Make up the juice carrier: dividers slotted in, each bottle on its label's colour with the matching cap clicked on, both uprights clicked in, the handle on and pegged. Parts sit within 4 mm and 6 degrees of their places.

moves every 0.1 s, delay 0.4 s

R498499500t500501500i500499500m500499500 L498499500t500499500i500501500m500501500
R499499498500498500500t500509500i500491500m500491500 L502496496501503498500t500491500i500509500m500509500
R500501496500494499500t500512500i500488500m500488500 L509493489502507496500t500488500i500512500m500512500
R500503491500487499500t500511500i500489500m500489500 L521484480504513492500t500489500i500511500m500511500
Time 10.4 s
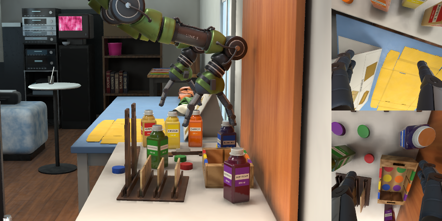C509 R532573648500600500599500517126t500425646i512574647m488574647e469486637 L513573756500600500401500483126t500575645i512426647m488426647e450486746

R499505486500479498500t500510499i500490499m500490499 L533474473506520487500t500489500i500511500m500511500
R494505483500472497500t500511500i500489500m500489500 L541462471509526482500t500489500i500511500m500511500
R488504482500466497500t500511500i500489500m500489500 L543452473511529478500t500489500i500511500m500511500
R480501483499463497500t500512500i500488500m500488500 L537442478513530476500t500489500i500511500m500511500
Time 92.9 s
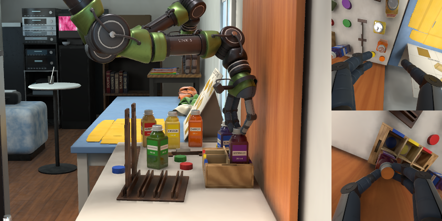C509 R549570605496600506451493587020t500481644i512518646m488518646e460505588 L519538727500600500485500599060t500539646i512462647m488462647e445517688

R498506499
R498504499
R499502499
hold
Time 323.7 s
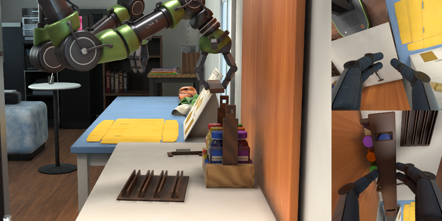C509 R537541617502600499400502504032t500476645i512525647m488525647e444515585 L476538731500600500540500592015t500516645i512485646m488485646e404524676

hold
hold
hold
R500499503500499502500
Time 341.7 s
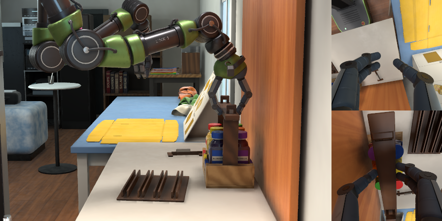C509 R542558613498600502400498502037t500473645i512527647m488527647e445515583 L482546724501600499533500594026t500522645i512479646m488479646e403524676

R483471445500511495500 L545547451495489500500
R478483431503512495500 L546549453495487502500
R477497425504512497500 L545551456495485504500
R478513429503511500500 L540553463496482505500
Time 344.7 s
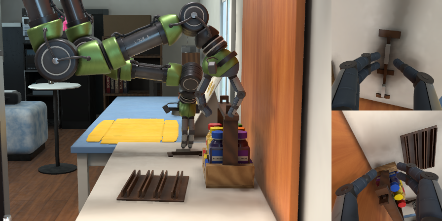C509 R532553575499600501404499527041t500470646i512528647m488528647e432521571 L516600689496600491492508599026t500522645i512479646m488479646e436520678

hold
Lt500496500i500504500m500503500
Lt500495500m500504500
Lt500495500i500504500m500504500
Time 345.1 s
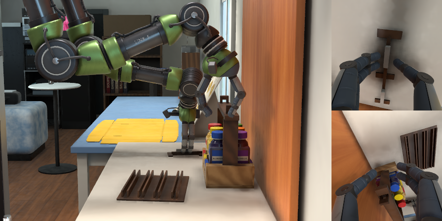C509 R532553575499600501404499527041t500470646i512528647m488528647e432521571 L516602689496600491492508599026t500522645i512479646m488479646e437520678

Lt500495500i500504500m500504500
Lt500495500i500504500m500504500
Lt500495500i500504500m500504500
Lt500495500i500504500m500504500
Lt500495500i500504500m500504500
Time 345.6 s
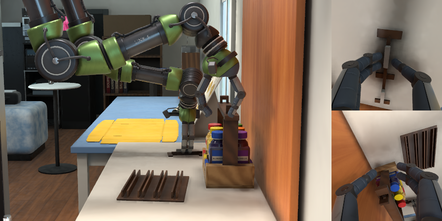C509 R532553575499600501404499527041t500470646i512528647m488528647e432521571 L516602689496600491492508599017t500517645i512483646m488483646e437520678

Lt500497500i500505500m500504500
Lt500497498i500502499m500502499
Lt500493497i500505498m500505498
Lt500488494i500508496m500508496
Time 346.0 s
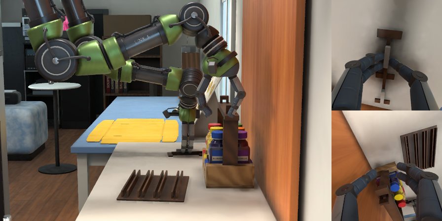C509 R532553575499600501404499527041t500470646i512528647m488528647e432521571 L516602689496600491492508599007t500511646i512487647m488487647e437520678

L499497500t500488494i500509496m500509496
L500488499499502499500t500488494i500510496m500510496
L502475498499505499500
L508456494498514499500t500489495
L515439489497524499500
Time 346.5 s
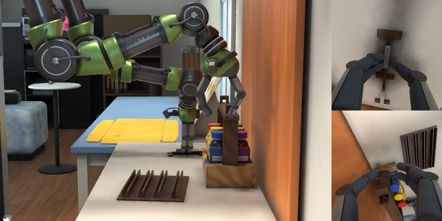C509 R532553575499600501404499527041t500470646i512528647m488528647e432521571 L516602689496600491492508599005t500510645i512488646m488488646e436520678

L521427481498533500500
L524422473499537500500
L526421465500539500500
L526423457501540500500
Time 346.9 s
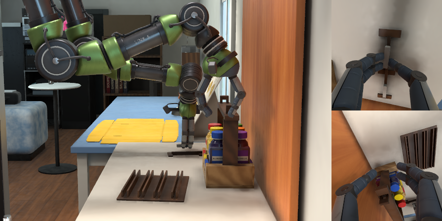C509 R532553575499600501404499527041t500470646i512528647m488528647e432521571 L517594688496599490500510600005t500510644i512488646m488488646e434521678

L526426450501540499500
L524431444502539499500
L524437438501539498500
L524444432501539497500
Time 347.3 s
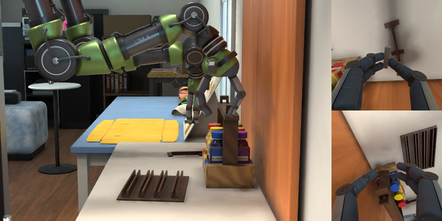C509 R532553575499600501404499527041t500470646i512528647m488528647e432521571 L525571680492599491537511592005t500510645i512488646m488488646e437520676

L525457427498539497500
L525470426496538497500
L522488434492537497500
L518504447490534497500
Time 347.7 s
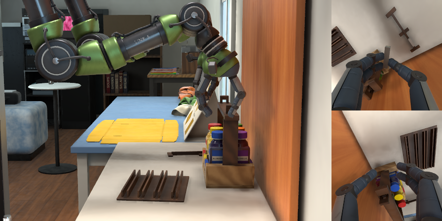C509 R532553575499600501404499527041t500470646i512528647m488528647e432521571 L533550663491600497572509569005t500510645i512488646m488488646e445517670

L511519466490527497500
L505528482493518498500
L501529494495509498500
L499526499
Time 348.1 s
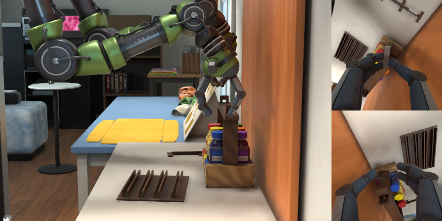C509 R532553575499600501404499527041t500470646i512528647m488528647e432521571 L541542641492600496593508535005t500510645i512488646m488488646e451513664

L499517500
hold
hold
L499501500500500500500
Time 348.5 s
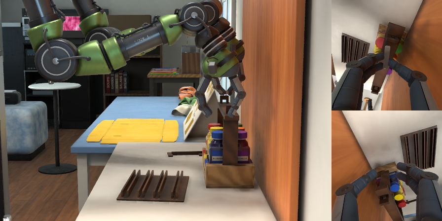C509 R532553575499600501404499527041t500470646i512528647m488528647e432521571 L543549634493599491599508515005t500510645i512488646m488488646e450514665

L499500501
hold
hold
L500500502500500501500
